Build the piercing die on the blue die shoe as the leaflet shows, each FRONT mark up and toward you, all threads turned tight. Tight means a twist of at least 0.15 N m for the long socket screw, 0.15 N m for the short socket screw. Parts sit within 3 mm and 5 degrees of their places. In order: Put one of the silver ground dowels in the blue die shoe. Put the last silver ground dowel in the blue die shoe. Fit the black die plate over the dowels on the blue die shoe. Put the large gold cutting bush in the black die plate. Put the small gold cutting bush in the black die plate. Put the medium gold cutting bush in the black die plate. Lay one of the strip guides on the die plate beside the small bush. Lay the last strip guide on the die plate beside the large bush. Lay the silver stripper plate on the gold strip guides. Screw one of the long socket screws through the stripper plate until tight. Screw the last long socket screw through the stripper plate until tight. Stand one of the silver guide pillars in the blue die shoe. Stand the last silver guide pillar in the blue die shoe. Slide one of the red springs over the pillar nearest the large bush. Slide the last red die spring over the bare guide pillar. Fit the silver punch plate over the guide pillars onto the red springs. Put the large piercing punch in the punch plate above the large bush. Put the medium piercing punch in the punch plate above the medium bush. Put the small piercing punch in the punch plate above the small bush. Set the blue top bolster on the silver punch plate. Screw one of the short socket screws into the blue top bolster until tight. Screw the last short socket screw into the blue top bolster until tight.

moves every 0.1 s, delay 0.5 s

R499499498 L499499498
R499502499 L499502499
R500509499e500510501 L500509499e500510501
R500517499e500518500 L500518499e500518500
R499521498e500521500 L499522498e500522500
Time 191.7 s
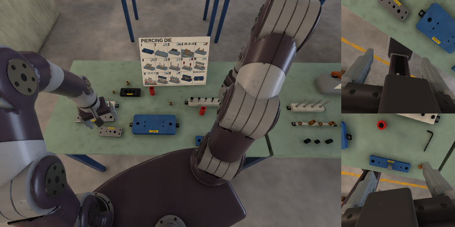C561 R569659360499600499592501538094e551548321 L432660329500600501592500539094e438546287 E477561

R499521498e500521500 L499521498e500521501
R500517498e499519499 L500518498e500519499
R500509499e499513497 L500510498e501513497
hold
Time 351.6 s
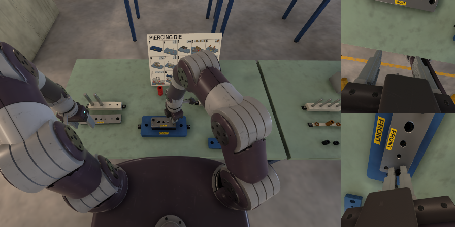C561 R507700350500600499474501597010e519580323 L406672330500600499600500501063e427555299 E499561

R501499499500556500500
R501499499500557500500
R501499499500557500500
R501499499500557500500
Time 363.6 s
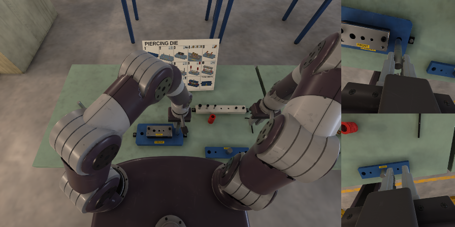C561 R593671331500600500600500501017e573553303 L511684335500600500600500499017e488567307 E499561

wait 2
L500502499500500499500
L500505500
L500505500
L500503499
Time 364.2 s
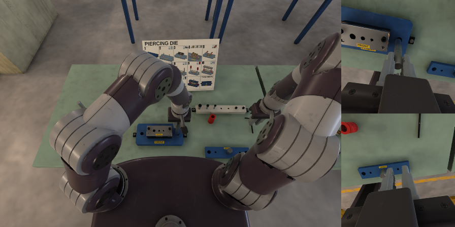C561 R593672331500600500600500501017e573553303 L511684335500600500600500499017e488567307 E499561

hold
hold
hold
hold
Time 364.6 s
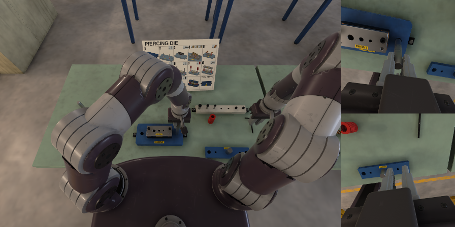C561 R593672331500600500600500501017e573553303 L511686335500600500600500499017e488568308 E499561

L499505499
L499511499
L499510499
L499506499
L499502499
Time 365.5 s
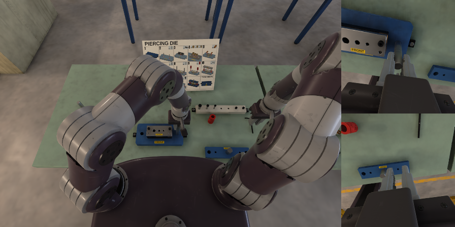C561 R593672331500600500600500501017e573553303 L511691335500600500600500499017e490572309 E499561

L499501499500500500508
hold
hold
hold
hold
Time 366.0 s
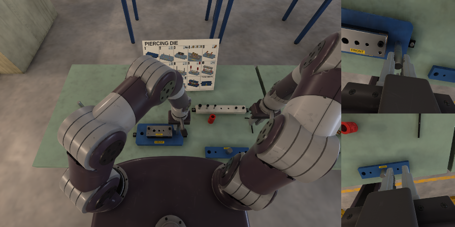C561 R593672331500600500600500501017e574554303 L511691335500600500600500499019e490573310 E499561

hold
L499489499
L498479499
L495476500
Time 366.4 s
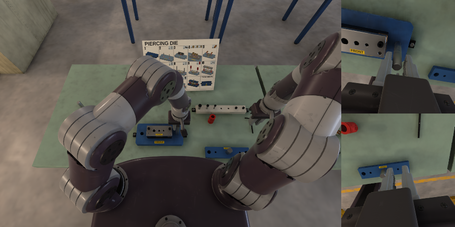C561 R593672331500600500600500501017e573553303 L511692335500600500600500499025e490573310 E499561

L489475502500500500509
L472478506500500500500
L456482510
L448487512
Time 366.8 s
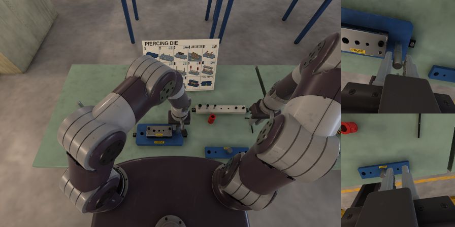C561 R593672331500600500600500501017e573553303 L511689335500600500600500499025e489569308 E499561

L445490513
L444493514
L444494514
L443495513500500501500
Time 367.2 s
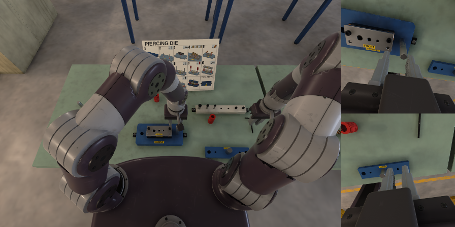C561 R593672331500600500600500501017e573553303 L505680337501600500600499499034e483563307 E499561

L444497513
L444498514
L443499514
L443499514
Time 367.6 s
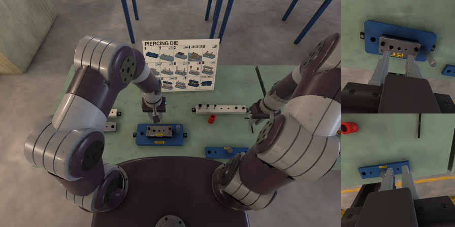C561 R593671331500600500600500501017e574554303 L482675343502600500600498499034e469558309 E499561

L444499513
L444500513
L443501514
L443502514500500501500
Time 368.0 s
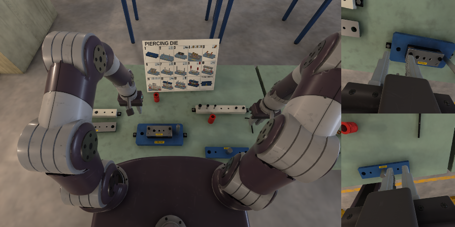C561 R593671331500600500600500501017e574553303 L457674350502600500600498499034e454558312 E499561

L443502514
L443503514
L444504514
L444505514
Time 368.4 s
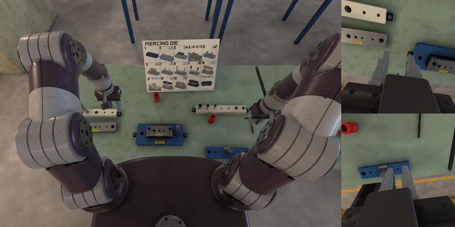C561 R593671331500600500600500501017e574553303 L433673356501600500600499499034e441561315 E499561

L447507513
L456509510
L469510507
L484506503
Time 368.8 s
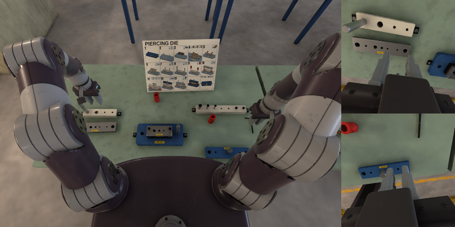C561 R594671331500600500600500501017e574553303 L408674363502600500600498499034e427568318 E499561

hold
hold
hold
hold
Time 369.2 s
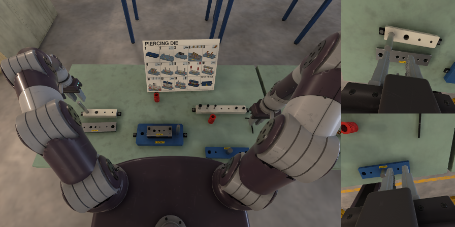C561 R594671331500600500600500501017e574553302 L386677369502600500600498499034e415580321 E499561

hold
L500499500
L501499500
hold
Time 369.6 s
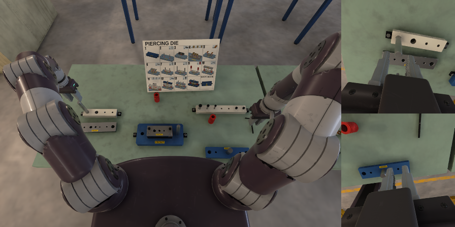C561 R594671331500600500600500501017e574553302 L382679370501600500600499499034e413583322 E499561

hold
hold
L500511498
L500522497501500501500
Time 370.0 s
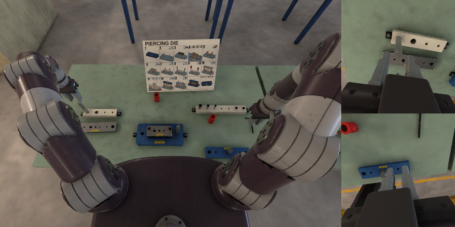C561 R594671331500600500600500501017e574553302 L382679370501600500600500499034e413583322 E499561

L501524498
L501521498
L501513498
L500503499
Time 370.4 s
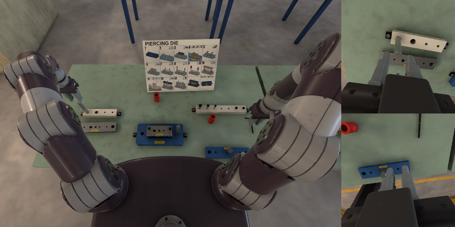C561 R594671331500600500600500501017e574553303 L382681370500600500600500499034e413585322 E499561

hold
L500498499500500500466
L501499499
hold
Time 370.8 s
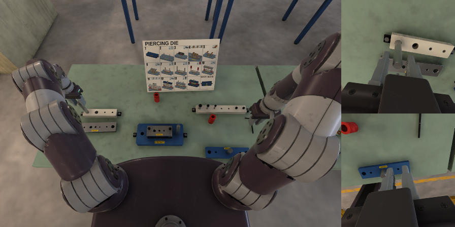C561 R594671331500600500600500501017e574553302 L382691370500600501600500499034e412590323 E499561

hold
hold
hold
L500489499
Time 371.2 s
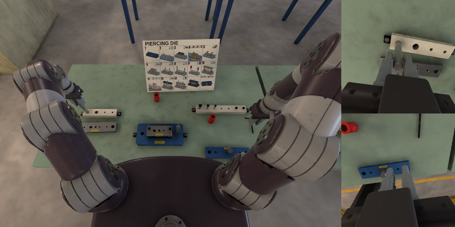C561 R594671331500600500600500501017e574553303 L382690370500600501600500499017e412590323 E499561

L502479498
L509473495
L520474491
L536478485
L549484480
L555489477
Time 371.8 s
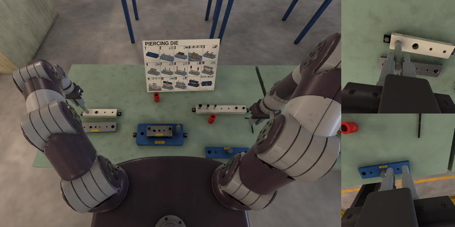C561 R594671331500600500600500501017e574553302 L382689370500600501600500499017e412589323 E499561

L557493476
L557496477
L556498477
L555500476499500499500
